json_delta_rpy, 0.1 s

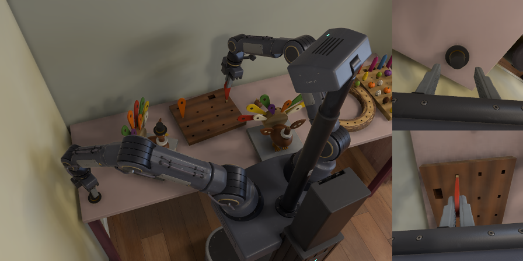R 581 -77 146, 0 14 -99, -100 1 0, 6. L 367 634 75, 0 0 -100, -94 -35 0, 56. Base. Camera -413 538 1318, 55 -25 -79, -42 -91 0

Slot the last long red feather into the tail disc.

{"right": {"position": {"x": -8.2, "y": -6.9, "z": 12.6}, "rotation": {"roll": 1.4, "pitch": 0.0, "yaw": 0.0}, "grip": 0.00}}
